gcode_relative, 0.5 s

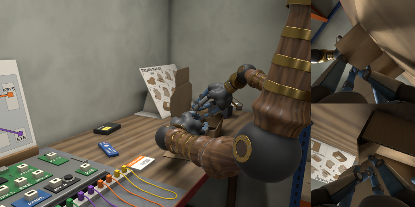R 756 -223 87, 70 19 -69, -5 97 22, 0, tips 0 28 160, 31 6 189, -1 37 190, -32 3 190. L 640 -69 71, 40 -91 -14, -5 13 -99, 0, tips 0 -28 161, 34 -9 188, -1 -36 190, -30 -3 189. Base. Camera -68 725 401, 75 -62 -22, -63 -78 1

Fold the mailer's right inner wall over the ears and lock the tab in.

T1 G91 G1 X0.8 Y-2.5 Z-2.8 A-3.4 B-0.8 C2.0 S0.0
T1 M100 (index) 1.2 0.0 0.4
T2 G91 G1 X-0.4 Y1.0 Z-3.5
T2 M100 (index) -0.1 2.7 0.8
T2 M100 (ring) -1.7 -0.1 0.6
